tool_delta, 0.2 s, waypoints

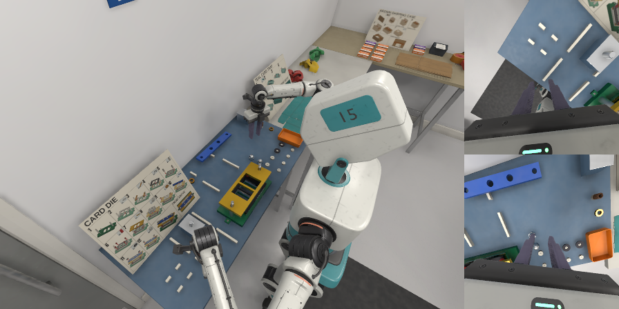R 133 873 912, 0 100 -1, 84 0 54, 36. L -64 894 253, 0 100 0, -24 0 97, 38. Base. Camera 1896, 1 75 66, 100 -2 0

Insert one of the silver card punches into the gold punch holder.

R546541505499501510500 L500500500500500500500 B500500500
